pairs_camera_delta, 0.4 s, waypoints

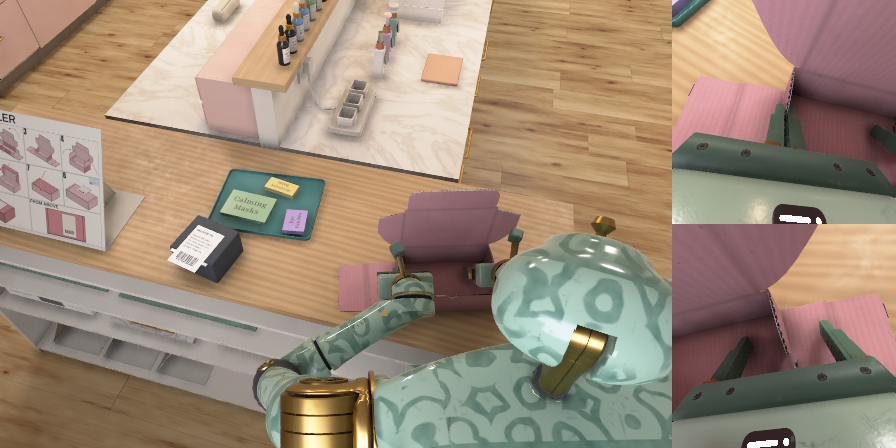R 352 109 1192, 0 3 100, 100 -2 0, 95. L 141 111 1175, -1 -15 99, 100 -3 1, 3. Base. Camera 1007, -2 -64 -76

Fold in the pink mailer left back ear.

R: position x=-2 y=+0 z=+1 rotation rx=+0.2 ry=+0.4 rz=+0.1 grip=-80 | L: position x=+0 y=+2 z=+3 rotation rx=+1.1 ry=+0.2 rz=+0.4 grip=+2 | base forward=+0 left=+0 turn_left=+0.0
